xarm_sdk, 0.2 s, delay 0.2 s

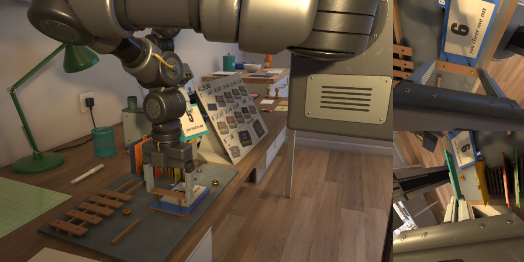R 478 -58 221, -51 11 -85, 85 -3 -52, 5. L 409 148 68, 0 0 -100, -100 -6 0, 99. Base. Camera 9 701 422, 48 -83 -29, -87 -49 -2
right.set_servo_cartesian([478.3, -58.3, 221.4, -148.6, -4.6, 85.2])
right.set_gripper_position(37)
left.set_servo_cartesian([408.9, 148.0, 68.5, -179.8, 0.2, -86.6])
left.set_gripper_position(763)
base.move(0.0, 0.0, 0.0)

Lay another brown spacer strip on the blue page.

right.set_servo_cartesian([478.4, -58.1, 221.4, -148.6, -4.7, 85.2])
right.set_gripper_position(0)
left.set_servo_cartesian([409.0, 148.3, 58.0, -179.8, 0.1, -86.5])
left.set_gripper_position(680)
